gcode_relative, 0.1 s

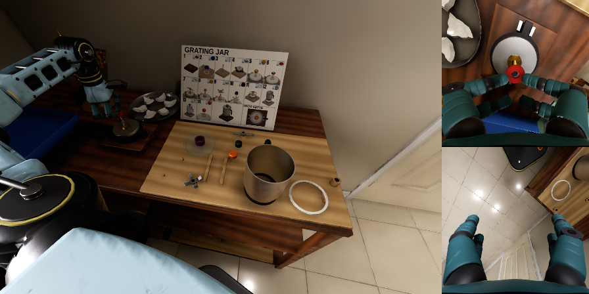R 365 -298 380, 0 0 -100, 48 88 0, 112, tips 19 -66 131, 19 66 131, -19 66 131, -19 -66 131. L 327 640 122, -1 0 -100, -74 -68 0, 16, tips 19 16 110, 19 -17 109, -19 -13 107, -19 13 107. Base. Head 33 49. Camera 118 43 526, 55 36 -75, 54 -84 0

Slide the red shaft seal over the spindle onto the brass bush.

T2 G91 G1 X0.0 Y-0.1 Z-10.6 A0.0 B0.0 C0.0 S1.7
